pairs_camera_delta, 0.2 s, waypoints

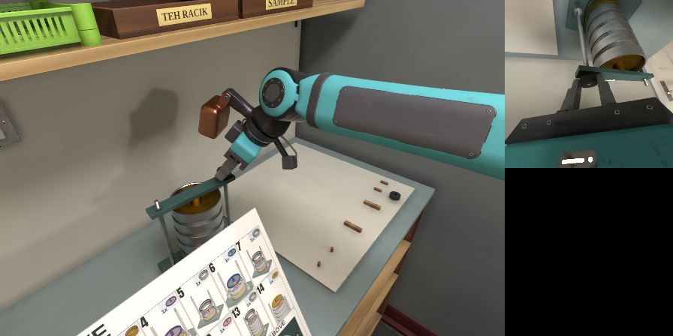R -59 4 632, -55 57 61, -31 54 -78, 30. Base. Camera 1407, -3 -83 -56

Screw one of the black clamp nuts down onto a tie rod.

position x=-1 y=+1 z=-1 rotation rx=+0.8 ry=+17.1 rz=+12.0 grip=-9 | base forward=+0 left=+0 turn_left=+0.0
